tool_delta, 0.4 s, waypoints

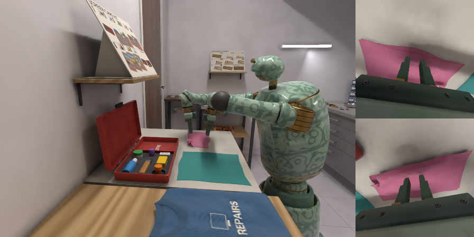R 83 372 1175, 15 99 0, 10 -2 100, 22. L 186 383 1166, -15 99 1, -11 0 -99, 22. Base. Camera 427, 0 24 97, 100 -1 0

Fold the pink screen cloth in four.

R498493523501501500526 L501506517501499500526 B500500500
